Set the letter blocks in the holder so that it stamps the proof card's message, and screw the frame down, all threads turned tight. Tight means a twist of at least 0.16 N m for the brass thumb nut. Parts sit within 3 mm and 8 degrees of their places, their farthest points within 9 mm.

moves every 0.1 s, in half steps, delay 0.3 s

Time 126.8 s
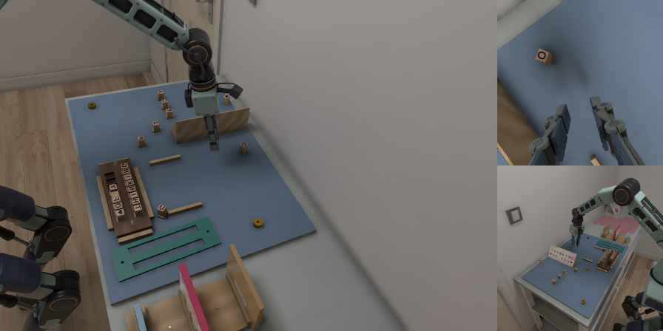C546 R501672440519598500499500400031e411563427

R534516521499528494500
R519512511499514497500
hold
R503500499501502498500
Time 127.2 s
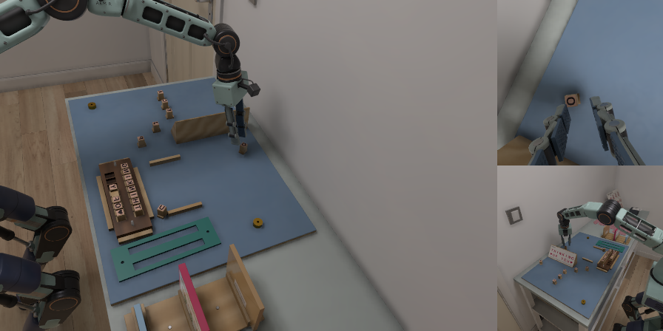C546 R517675450521597488453499412031e419585438

R500498500
hold
R500510500
R501530498
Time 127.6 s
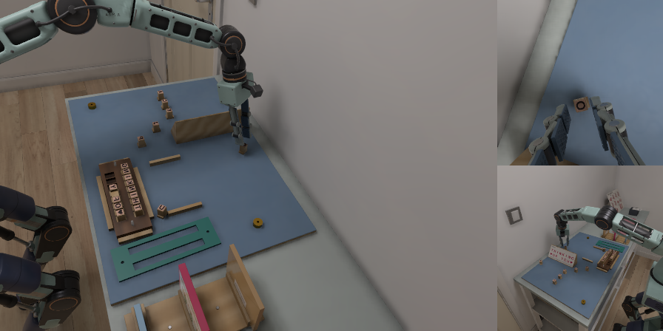C546 R519677451522597486447500415031e422590438

R501540498500502500500
R501532498
R501518498500500500480
hold
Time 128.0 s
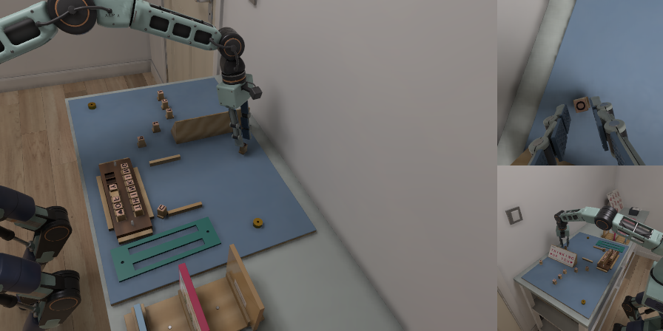C546 R519679451522597486447500415031e422591439

hold
hold
hold
hold
